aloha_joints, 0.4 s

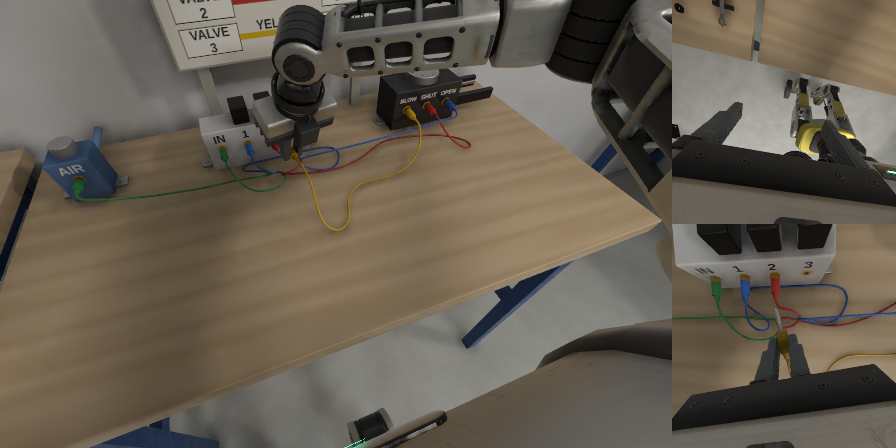R joints 94 31 -102 93 75 -67 55, 544 -101 95, 36 8 -93, 20 -98 0, 14. L joints 25 123 23 129 -33 102 -135, 199 277 351, 0 0 -100, 0 -100 0, 110. Torso joints 415. Base. Head -20 52. Camera 111 -26 431, 58 -21 -78, -34 -94 0
[0.432, 2.154, 0.403, 2.250, -0.579, 1.789, -2.353, 1.00, 1.647, 0.536, -1.772, 1.624, 1.314, -1.172, 0.960, 0.13, 0.415, 0.000, 0.000, 0.000, -0.350, 0.900]

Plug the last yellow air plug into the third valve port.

[0.433, 2.154, 0.402, 2.250, -0.578, 1.789, -2.353, 1.00, 1.581, 0.477, -1.789, 1.480, 1.245, -1.164, 1.103, 0.00, 0.415, 0.000, 0.000, 0.000, -0.351, 0.900]
